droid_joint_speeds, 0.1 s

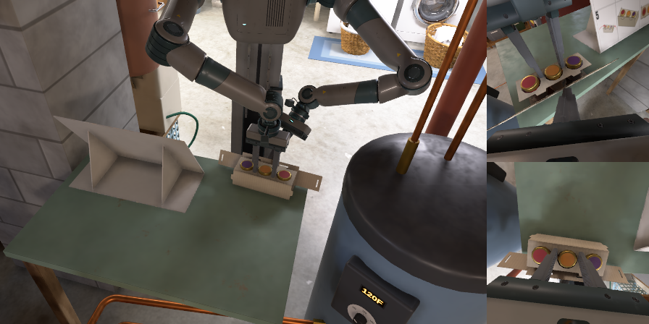R joints 87 8 -117 92 -95 63 104, 552 31 74, 0 0 -100, -31 -95 0, 53. L joints 65 39 -121 130 -8 -58 -94, 468 54 53, 55 -49 -68, -66 -75 0, 0. Torso joints 911. Base. Camera 1497 -34 951, -75 -1 -67, -4 100 3

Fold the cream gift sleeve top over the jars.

[0.00, 0.00, 0.00, 0.00, 0.00, 0.00, 0.00, 0.59, 0.07, -0.05, -0.04, 0.00, 0.02, -0.01, 0.05, 1.00, -0.002, 0.000, 0.000, 0.00]
